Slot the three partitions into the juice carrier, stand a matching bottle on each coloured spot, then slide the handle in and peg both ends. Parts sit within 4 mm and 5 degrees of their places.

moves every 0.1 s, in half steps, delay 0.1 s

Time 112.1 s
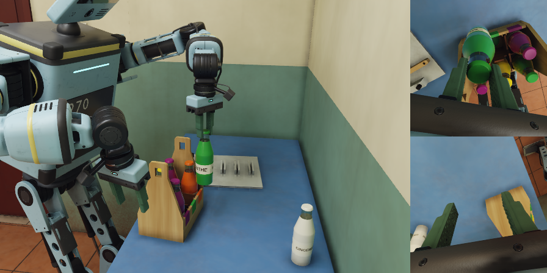C521 R455618436511597522412499548060e372564408 L495604512500600501427500431030e489536588

L428514494e494492487
L460516503e499502494
L488510502e502504498
Le502504500
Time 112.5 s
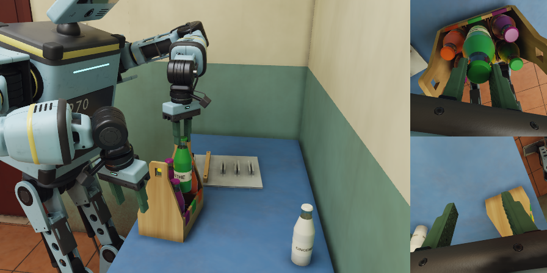C521 R455618436512597522412499548060e372564408 L480608509500600500427500431030e487535584

hold
hold
L500498502
hold
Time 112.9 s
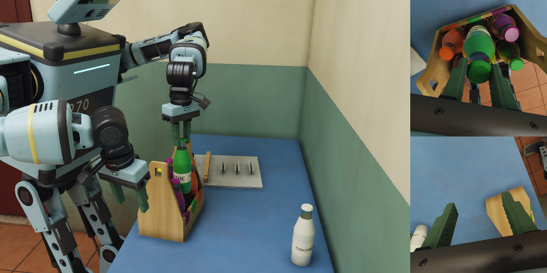C521 R455618436511597522412499548060e372564408 L480609509500600501427500431030e488535584

hold
hold
L500498502
hold
